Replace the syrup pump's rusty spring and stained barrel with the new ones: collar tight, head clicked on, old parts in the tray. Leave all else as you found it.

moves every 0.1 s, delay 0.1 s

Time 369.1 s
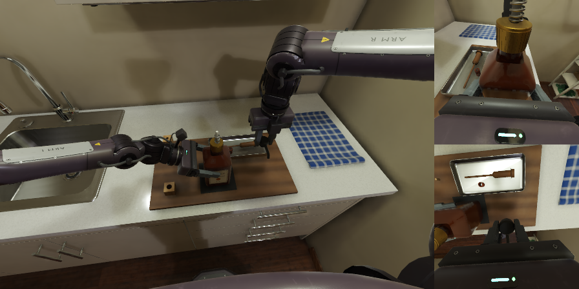C550 R535608342500600500599500512032e592521297 L502630336589545511512500401088e393560280

R459459495e464470500
R457461495e461473499
R458467494e461476497
R462474495e464484498
R470483496e472493501
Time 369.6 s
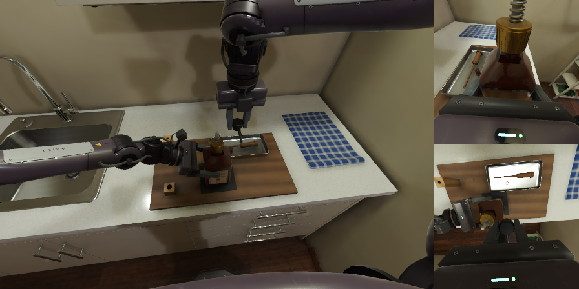C550 R512589340500600500599500512032e572507296 L503630336589545511512500401088e394560280

R480490497e480498502
R491496498
hold
hold
hold
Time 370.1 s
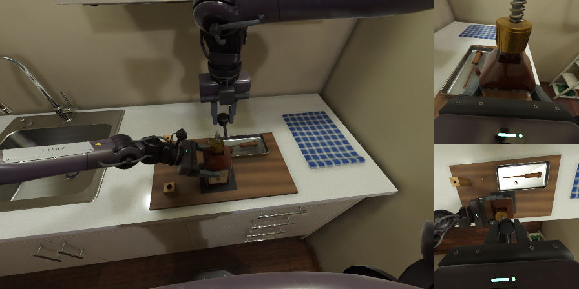C550 R506586339500600500599500512032e568506296 L502630336589545511512500401088e393560280

hold
hold
hold
R502500498
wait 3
R495501494
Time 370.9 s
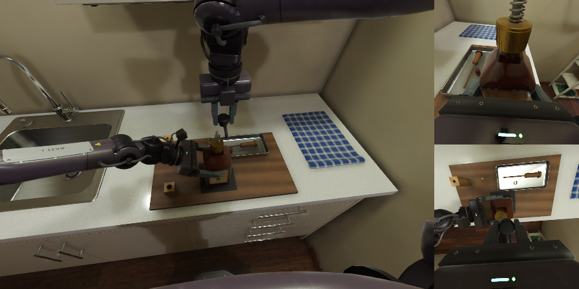C550 R506586339500600500599500512032e568506296 L502630336589545511512500401088e393560280

R490503490
R491507490
R495510494
R498512497
R500512498
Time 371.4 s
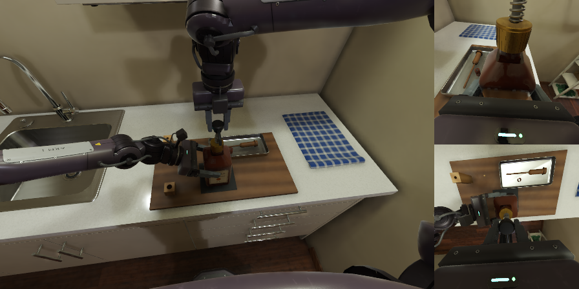C550 R502591336500600500599500512032e566508298 L502630336589545511512500401088e393560280

R501511499
R502512499
R502514499
R502516499
R502513499
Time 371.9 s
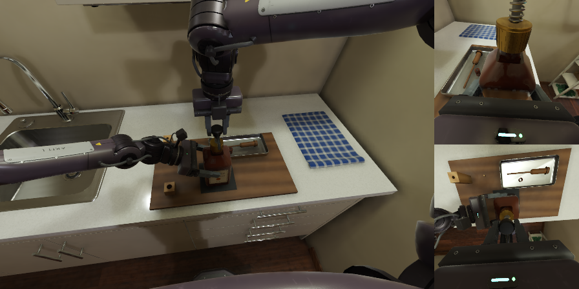C550 R502594337499600500599500512032e567510300 L502630337589545511512500401088e393560281

hold
hold
R503507498e498500501
R503500498
R502493499
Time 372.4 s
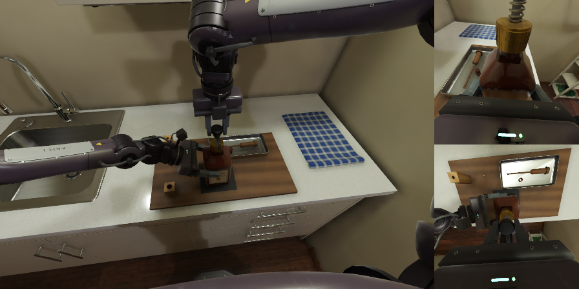C550 R502594336500600500599500512032e567509299 L503631336589545511512500401088e394560281

R502486499 L501501498500500500522
R502481498
R501484498
R501491498
hold
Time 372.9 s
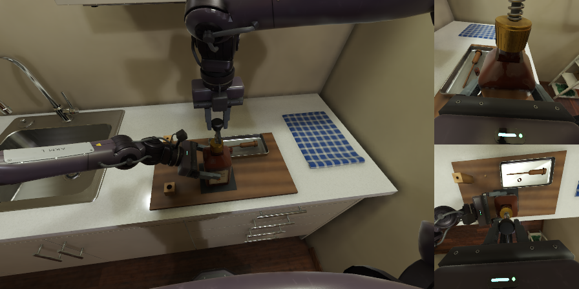C550 R502587336500600500599500512032e566506297 L502631336589545510512500401109e393560280

L500498500
hold
hold
L499499498
L490496497
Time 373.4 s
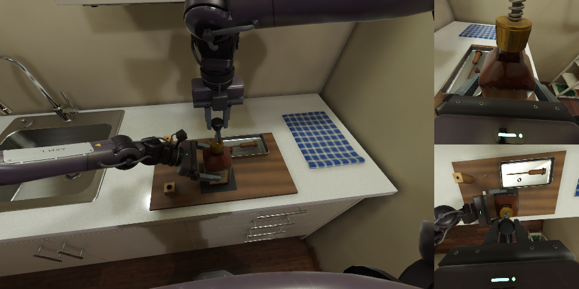C550 R502587336500600500599500512032e566506296 L502631336589545511512500401110e393560280

L479492496
L470485494
L466479493e481485479
L467471490e480480475
L471464488
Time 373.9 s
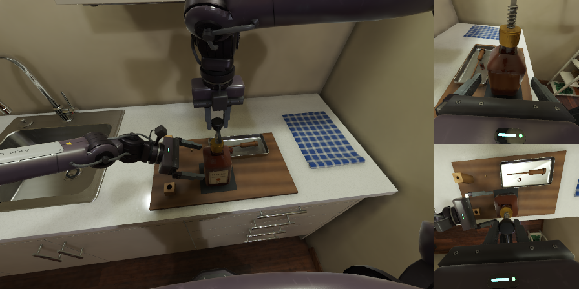C550 R502587336500600500599500512032e567506296 L486621333589545511512500401110e383553268

L475460487
L478461488
L483469491
L489479493
L496489496
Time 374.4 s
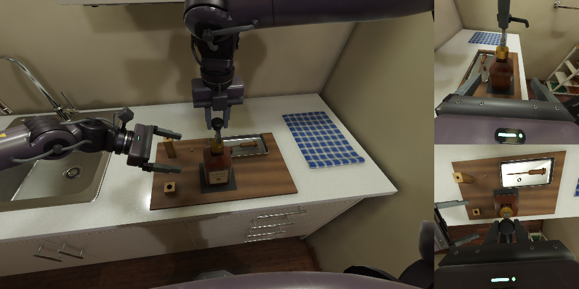C550 R502587336500600500599500512032e567506297 L475604328589545511512500401110e376547254

L500496499
hold
hold
hold
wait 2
L502500499
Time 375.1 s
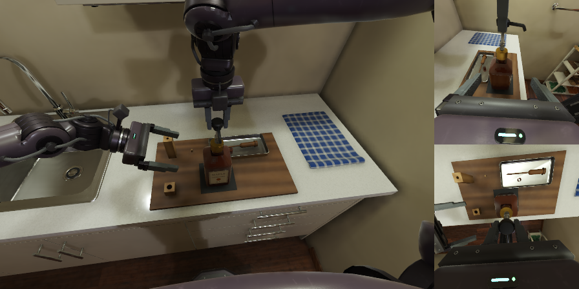C550 R502587336500600500599500512032e566506297 L474603328589545511512500401110e376547253

hold
L502499499
hold
hold
R501507499
R502515499
